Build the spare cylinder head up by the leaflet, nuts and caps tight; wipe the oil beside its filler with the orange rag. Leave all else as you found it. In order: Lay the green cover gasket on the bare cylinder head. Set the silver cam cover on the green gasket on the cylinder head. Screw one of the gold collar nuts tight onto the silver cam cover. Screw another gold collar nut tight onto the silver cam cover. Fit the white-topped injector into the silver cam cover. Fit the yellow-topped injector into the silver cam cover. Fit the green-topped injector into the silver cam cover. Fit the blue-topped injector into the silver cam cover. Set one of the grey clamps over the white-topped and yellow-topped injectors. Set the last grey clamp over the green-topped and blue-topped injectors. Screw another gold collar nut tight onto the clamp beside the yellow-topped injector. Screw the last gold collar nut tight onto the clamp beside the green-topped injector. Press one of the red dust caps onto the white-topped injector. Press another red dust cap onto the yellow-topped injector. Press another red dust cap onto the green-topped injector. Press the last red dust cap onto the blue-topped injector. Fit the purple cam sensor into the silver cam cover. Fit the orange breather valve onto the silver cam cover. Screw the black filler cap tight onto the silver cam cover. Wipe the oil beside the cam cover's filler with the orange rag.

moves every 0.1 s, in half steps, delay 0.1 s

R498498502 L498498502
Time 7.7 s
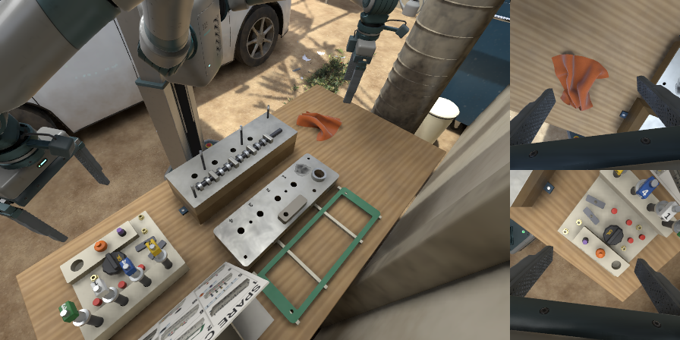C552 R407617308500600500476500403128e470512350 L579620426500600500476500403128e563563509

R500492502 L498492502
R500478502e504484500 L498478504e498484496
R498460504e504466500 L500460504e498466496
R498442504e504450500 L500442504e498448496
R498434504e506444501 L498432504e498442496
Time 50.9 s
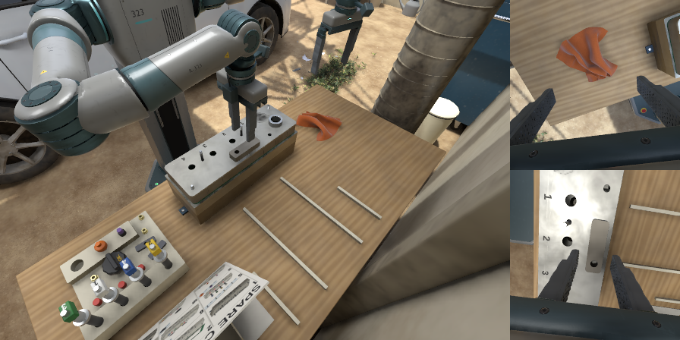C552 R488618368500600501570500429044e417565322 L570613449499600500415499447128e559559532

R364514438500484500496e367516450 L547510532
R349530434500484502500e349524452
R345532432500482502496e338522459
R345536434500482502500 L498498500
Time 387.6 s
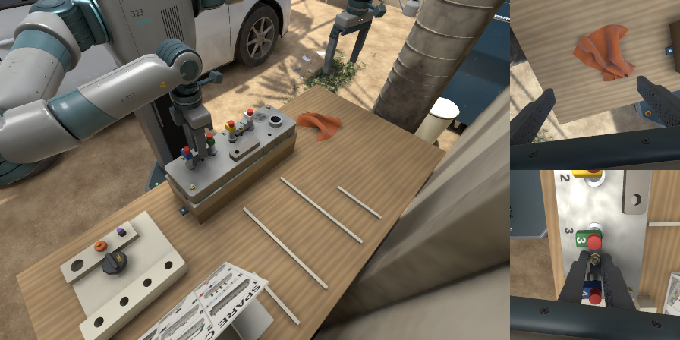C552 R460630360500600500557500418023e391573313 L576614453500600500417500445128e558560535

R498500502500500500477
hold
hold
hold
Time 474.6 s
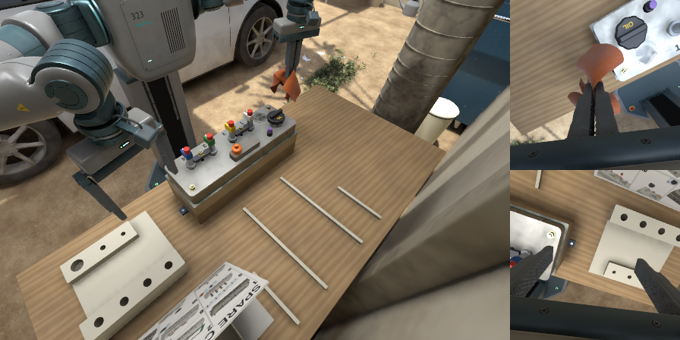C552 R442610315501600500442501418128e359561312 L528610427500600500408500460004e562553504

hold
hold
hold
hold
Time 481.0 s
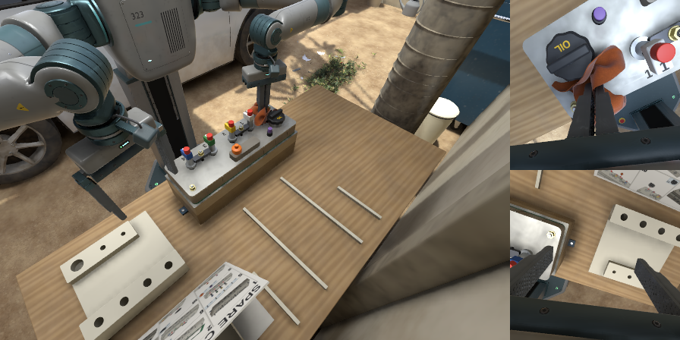C552 R442610315501600500442501418128e359561312 L504637413500600499408500460004e561567477

L463504472
L470504466
L486504468
L501504476
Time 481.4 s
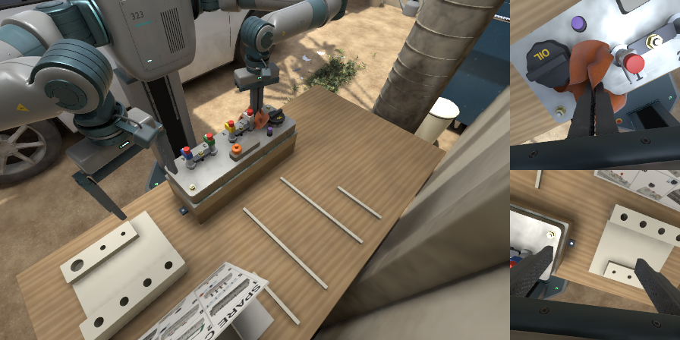C552 R442610315501600500442501418128e359561312 L500637408500600500408500460004e559567469

L517504490
L530506503
L538506519
L539504531
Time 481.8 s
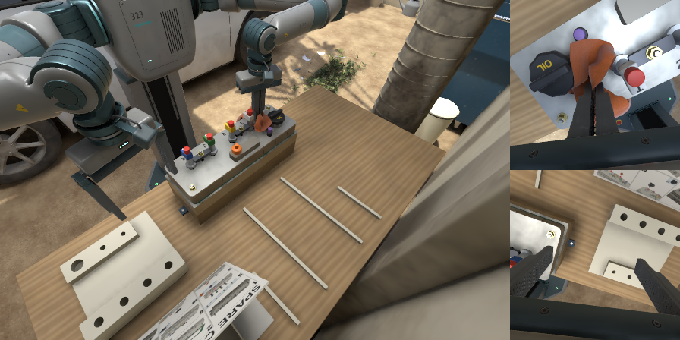C552 R442610315501600500442501418128e358561312 L503637407500600499408500460004e559568471

L532506540
L521506541
L506506535
L491506525
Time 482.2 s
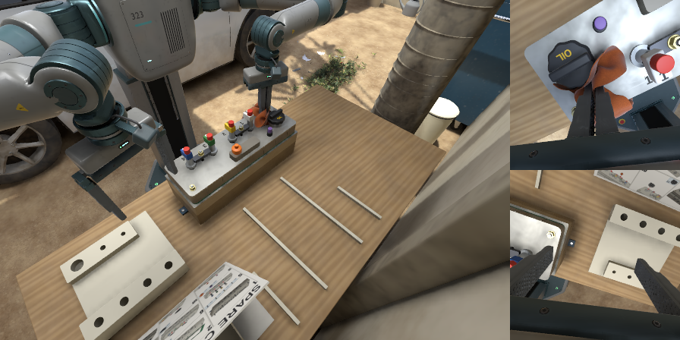C552 R442610315501600500442501418128e358561312 L507637412500600499408499460004e561568478

L475504509
L464504496
L462504483
L469504476
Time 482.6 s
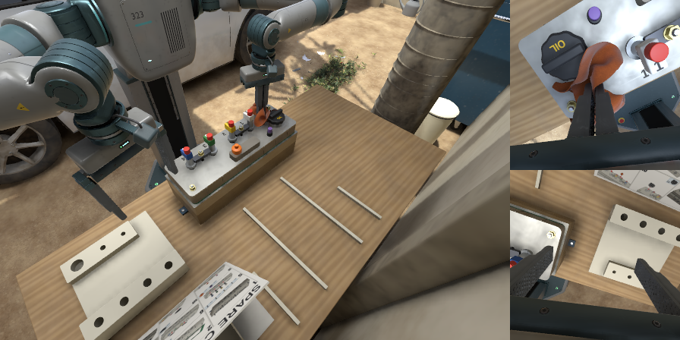C552 R442610315501600500442501418128e359561312 L503637412500600499408500460004e560568475

L484504478
L502504484
hold
hold
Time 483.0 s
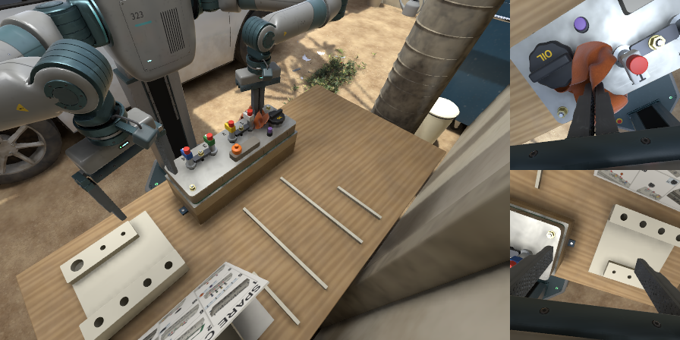C552 R442610315501600500442501418128e359561312 L502637409500600499408500460004e559568471

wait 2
L502506502
L504492502
L505460505
L507428507
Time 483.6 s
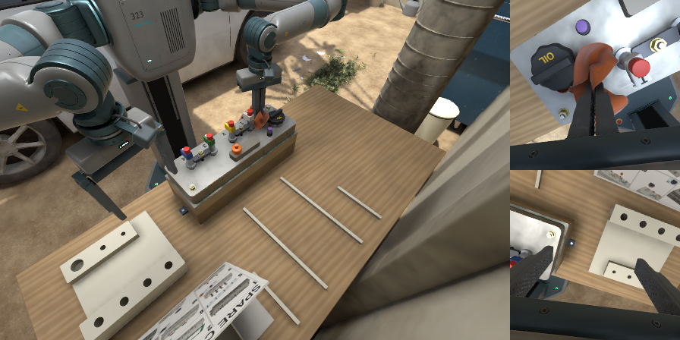C552 R442610315501600500442501418128e358561312 L502637409500600499408500460004e560567472

L507400509
L513396514502500500500
L529404524
L552422538
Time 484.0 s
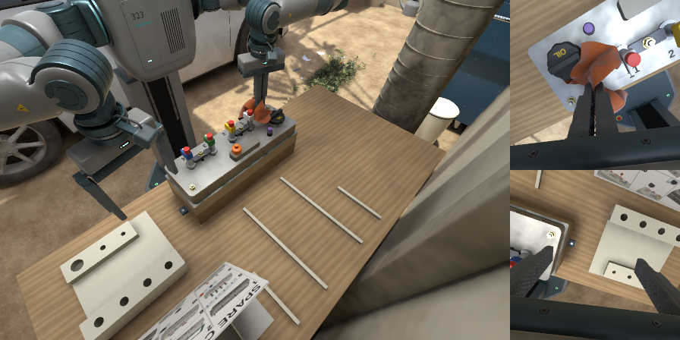C552 R442610315501600500442501418128e358561312 L504622410500600500408500460004e560558475

L582444560
L602460574
L617470586e516502637
L606476579e510502624
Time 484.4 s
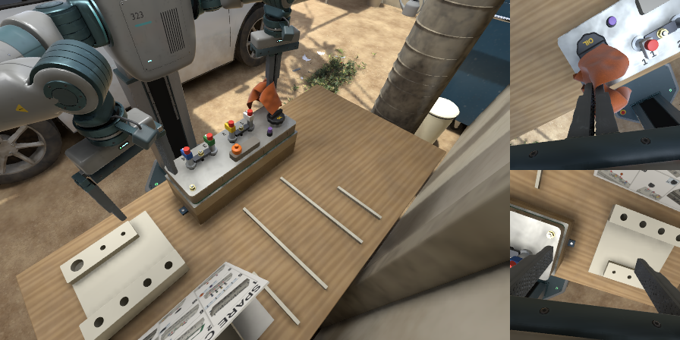C552 R442610315501600500442501418128e358561312 L517613419499600500408499460004e562556493

L572484555
hold
hold
hold
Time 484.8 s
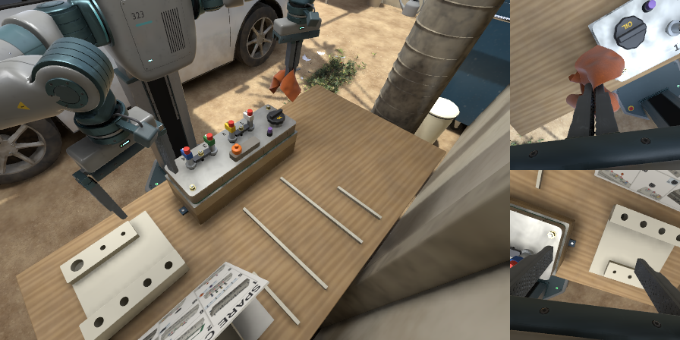C552 R442610315501600500442501418128e358561312 L528610428499600500408499460004e563556504

hold
hold
hold
hold
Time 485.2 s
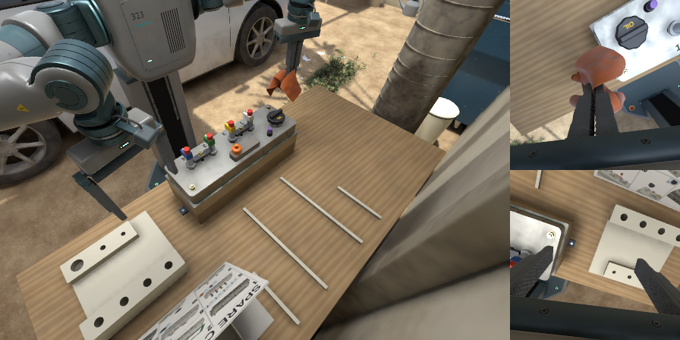C552 R442610315501600500442501418128e358561312 L528610427500600500408500460004e563556504

hold
hold
hold
L535536514500478500500
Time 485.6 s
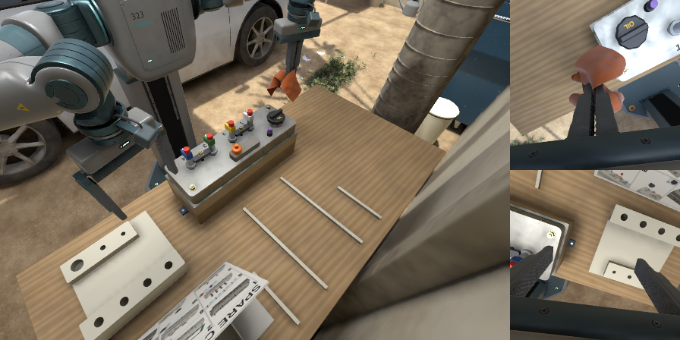C552 R442610315501600500442501418128e358561312 L528610427500600500408500460004e563556504

L569574528500456500500
L600606540500436500500
L610618545498430498500
L612618545498428498500
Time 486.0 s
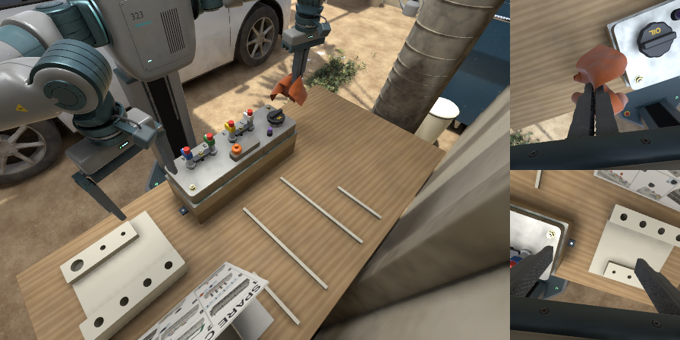C552 R442610315501600500442501418128e358561312 L539622431499600501420500440004e563564514

L612620545498430498500
L612618545498430498500e491546559
L610618545500430498500
L606614543500432498500
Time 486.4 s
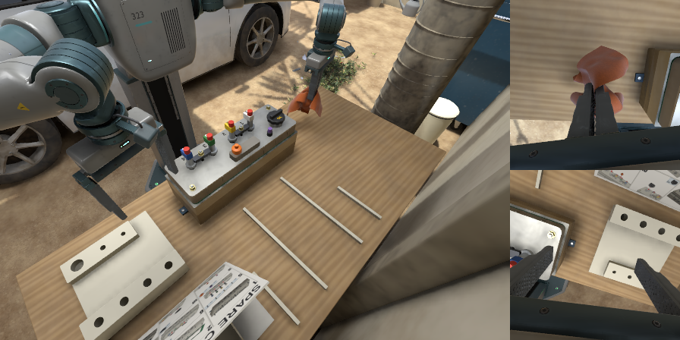C552 R442610315501600500442501418128e358562312 L557642438499600500450500413004e561573524

L594608537498438498500
L567594526498456498500
L536580516
L513566506
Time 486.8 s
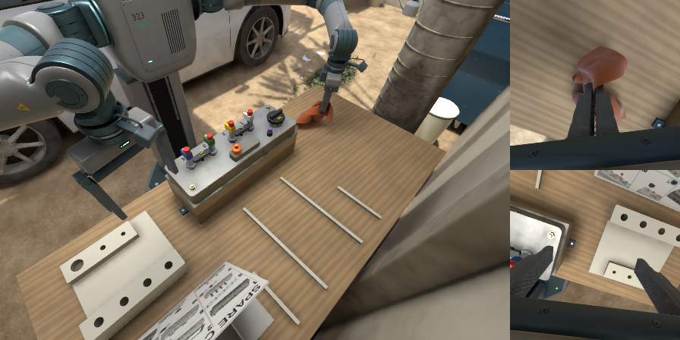C552 R442610315501600500442501418128e359562312 L571659444499600500480500402004e560579528

L502560502
L498558500
L498556500
L498540500e502510486
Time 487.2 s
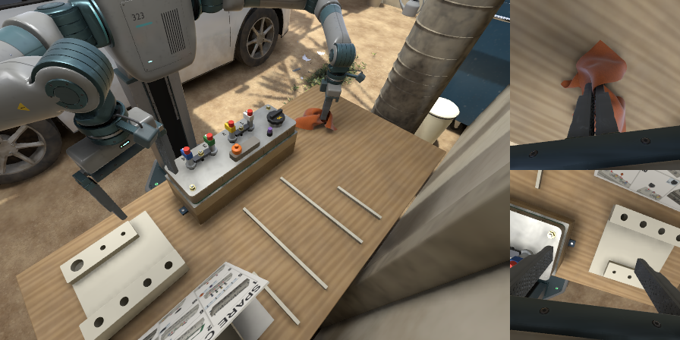C552 R442610315501600500442501418128e359562312 L572669445500600500482500402004e560583527

Le501504490
hold
hold
hold
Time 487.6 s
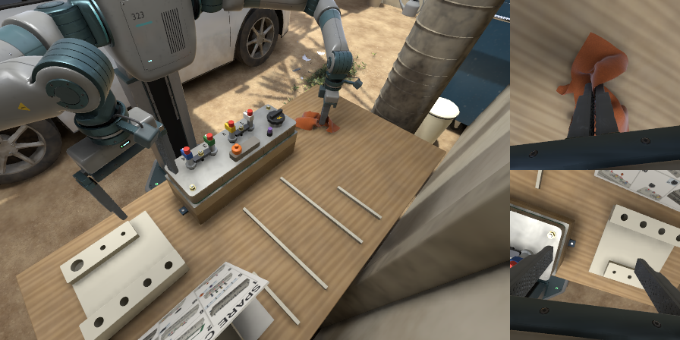C552 R442610315501600500442501418128e359562312 L572674445500600500482500402004e560583526

L500498502500500500540
L500498502500500500540
L500498502500500500540
L498498500500500500520
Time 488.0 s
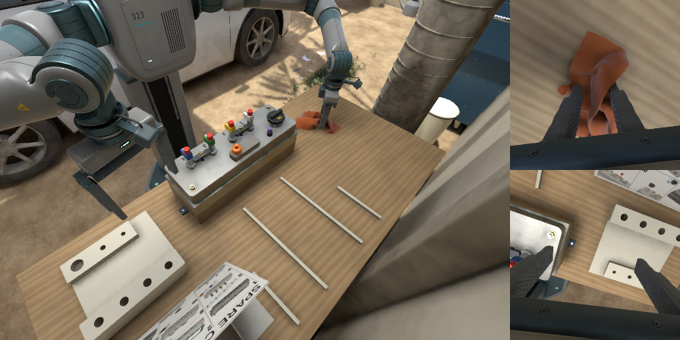C552 R442610315500600500442501418128e358562312 L572674445500600500482500402044e560583526

hold
hold
hold
hold
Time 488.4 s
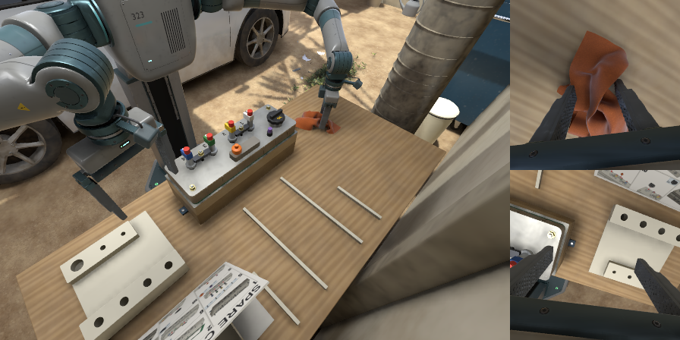C552 R442610315501600500442501418128e358562312 L572674444500600500482500402060e560583526

L498494502
L498474502
L498452502500500500505
L498430502
L498416502500500500521
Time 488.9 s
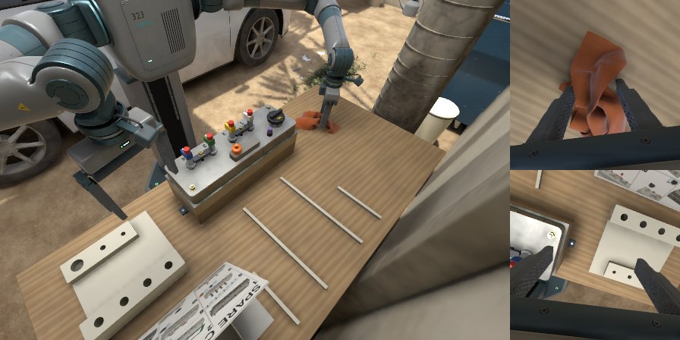C552 R442610315500600500442501418128e359561312 L572668445500600500482500402065e560581527

L500396502
L498376502500500500521
L498362502e502450504
L496356502500500500521e502446500
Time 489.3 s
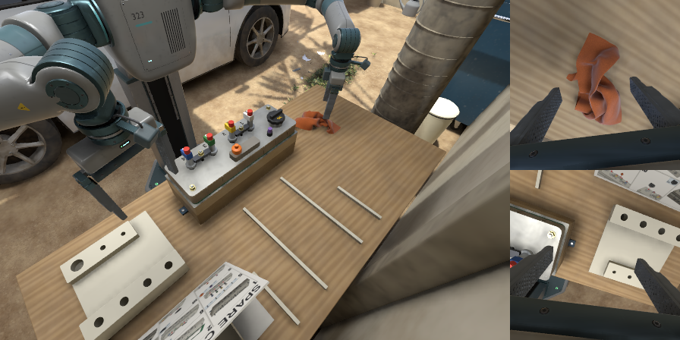C552 R442610315500600500442501418128e359561312 L572650445500600499482499402107e560575529

L498354500e500444496
L498362502
L498400502
hold
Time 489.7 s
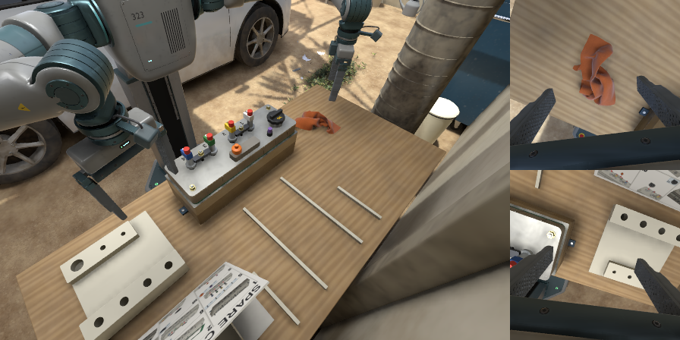C552 R442610315501600500442501418128e359562312 L572628445500600499482499402128e560567529

L498480502
hold
hold
hold
